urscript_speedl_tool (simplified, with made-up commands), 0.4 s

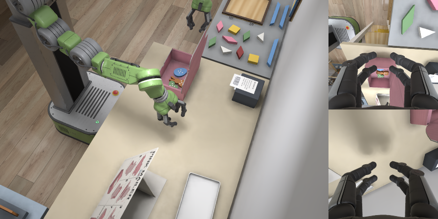R 69 1038 619, 40 92 -1, 66 -28 70, 29, tips 19 -23 147, 18 23 147, -18 23 146, -18 -23 147. L 184 1030 1124, -10 96 -25, 93 1 -36, 30, tips 18 23 147, 18 -23 147, -18 -23 147, -18 23 147. Base. Camera 1179, 2 85 53, 100 -2 0

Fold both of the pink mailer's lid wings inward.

right: speedl(in_tool([0.038, 0.038, -0.033, -0.10, 0.30, -1.41]), a=5)
right: rq_move(196)
right: set_thumb([0.000, 0.000, 0.000])
right: set_index([0.000, 0.000, 0.000])
right: set_middle([0.000, 0.000, 0.000])
right: set_ring([0.000, 0.000, 0.000])
left: speedl(in_tool([-0.021, 0.046, -0.026, -0.01, -0.02, -0.02]), a=5)
left: rq_move(195)
left: set_thumb([0.000, 0.000, 0.000])
left: set_index([0.000, 0.000, 0.000])
left: set_middle([0.000, 0.000, 0.000])
left: set_ring([0.000, 0.000, 0.000])
set_base([0.000, 0.000, 0.000])
